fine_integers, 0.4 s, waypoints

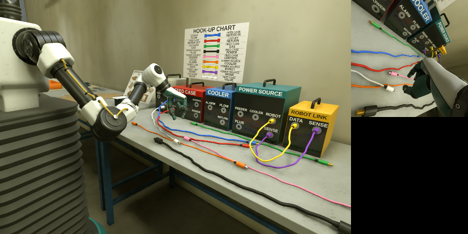R 421 -472 126, -13 -22 -97, 80 -60 3, 13, tips 15 27 125, 15 67 125, 6 44 74, -10 41 66, -22 39 60. Base. Camera -338 -926 377, 82 51 -28, 53 -85 3
42127,-47239,12639,26663,13364,-3248,1280,1504,2745,12452,1526,6685,12543,636,4366,7437,-1003,4053,6621,-2153,3866,5953,0,0,0

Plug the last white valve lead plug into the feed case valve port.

39640,-49167,7474,23938,15570,-5306,1339,1519,2752,12453,1506,6727,12520,665,4342,7365,-1009,4065,6633,-2127,3865,5953,6,11,-1
